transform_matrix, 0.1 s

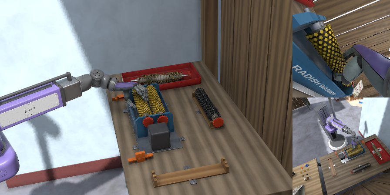R 723 -123 98, 14 -64 -75, 82 -35 45, 47, tips 15 16 122, 21 78 123, 4 78 123, -12 73 119, -27 75 107. Base. Camera -60 -1506 1042, 44 75 -50, 83 -55 -8
matrix: 0.553 0.821 0.142 0.723 0.681 -0.348 -0.644 -0.123 -0.479 0.453 -0.752 0.098; gripper: 0.047; thumb: 0.015 0.016 0.122; index: 0.021 0.078 0.123; middle: 0.004 0.078 0.123; ring: -0.012 0.073 0.119; little: -0.027 0.075 0.107
base: 0.000 0.000 0.000

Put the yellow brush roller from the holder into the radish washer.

matrix: 0.554 0.821 0.141 0.723 0.681 -0.349 -0.643 -0.124 -0.479 0.453 -0.752 0.093; gripper: 0.032; thumb: 0.016 0.044 0.114; index: 0.021 0.064 0.122; middle: 0.004 0.070 0.121; ring: -0.012 0.070 0.119
